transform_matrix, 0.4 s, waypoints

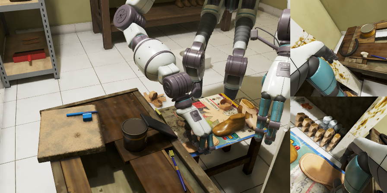R 670 56 346, 1 1 -100, 58 82 1, 30, tips 24 23 134, 24 93 136, 9 54 93. L 785 240 623, 0 0 -100, -100 0 0, 119, tips 21 13 152, 30 -130 154, 6 -130 154. Camera 1430 177 1072, -76 -33 -55, -40 92 0
right matrix: -0.817 0.577 0.006 0.670 0.577 0.817 0.009 0.056 0.000 0.011 -1.000 0.346; gripper: 0.030; thumb: 0.024 0.023 0.134; index: 0.024 0.093 0.136; middle: 0.009 0.054 0.093
left matrix: 0.000 -1.000 0.000 0.785 -1.000 0.000 0.000 0.240 0.000 0.000 -1.000 0.623; gripper: 0.119; thumb: 0.021 0.013 0.152; index: 0.030 -0.130 0.154; middle: 0.006 -0.130 0.154

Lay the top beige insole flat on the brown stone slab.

right matrix: -0.817 0.577 0.007 0.670 0.577 0.817 0.009 0.056 0.000 0.011 -1.000 0.333; middle: 0.009 0.054 0.092
left matrix: 0.000 -1.000 -0.001 0.785 -1.000 0.000 0.000 0.240 0.000 0.001 -1.000 0.623
